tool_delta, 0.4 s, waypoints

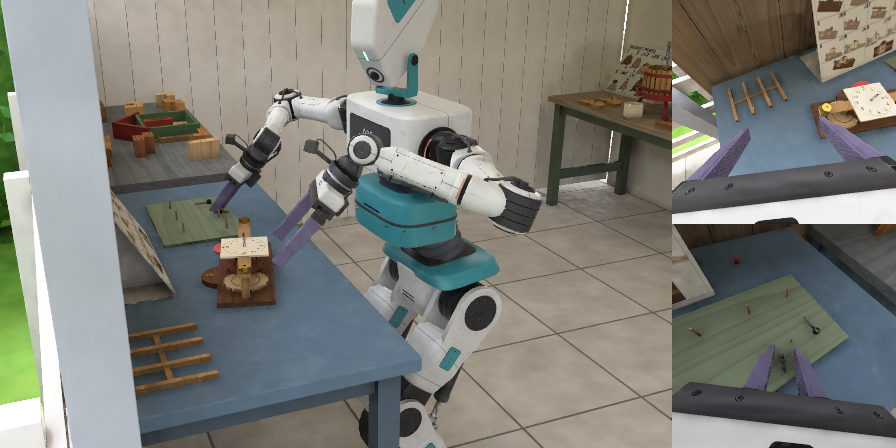R -345 751 2099, -59 78 20, 33 0 94, 35. L -117 599 1432, -66 75 -4, -6 0 100, 127. Base. Camera 784, 0 36 93, 100 1 0

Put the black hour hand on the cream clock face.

R498499504500500500465 L500500500 B500500500
